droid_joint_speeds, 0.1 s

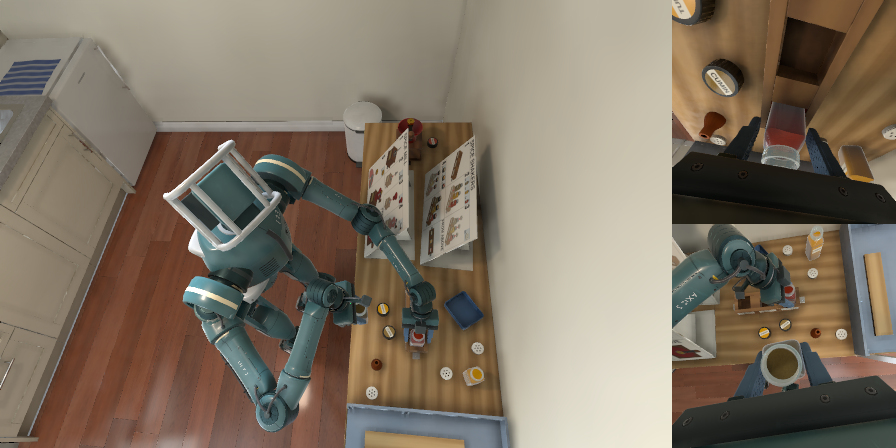R joints 83 36 -64 125 -106 100 60, 416 -88 1102, 39 15 -91, 38 -92 2, 45. L joints 65 1 -66 48 -109 69 144, 593 -55 881, 11 -42 -90, 97 26 0, 63. Torso joints 430. Base. Camera 555 -364 2192, -24 42 -87, 94 34 -10

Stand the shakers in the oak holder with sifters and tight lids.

[0.00, 0.00, 0.00, 0.00, 0.00, 0.00, 0.00, 0.68, 0.02, 0.02, 0.01, 0.04, 0.01, 0.03, 0.02, 0.43, 0.000, 0.000, 0.000, 0.00]
